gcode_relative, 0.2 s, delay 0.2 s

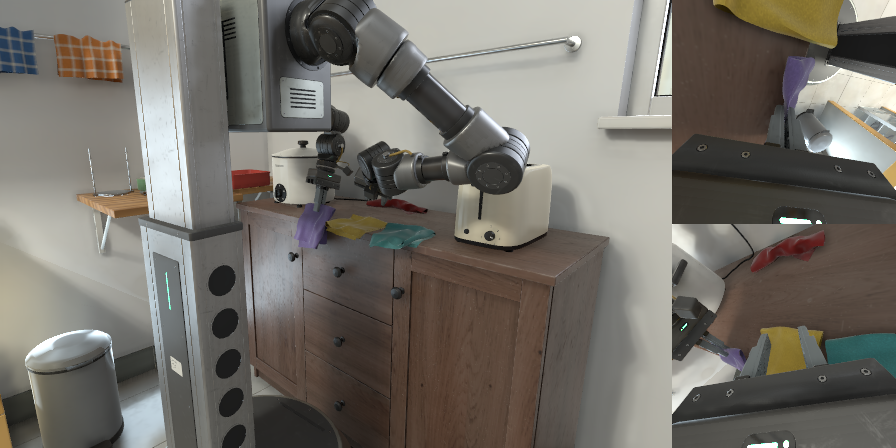R 417 -94 891, 67 47 -57, 32 -88 -35, 40. L 398 120 837, -28 3 -96, -96 9 28, 3. Base. Camera -528 -755 1080, 74 64 -23, 65 -76 -1

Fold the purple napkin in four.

T2 G91 G1 X9.2 Y-0.8 Z-2.2 A0.1 B2.3 C0.0 S3.4
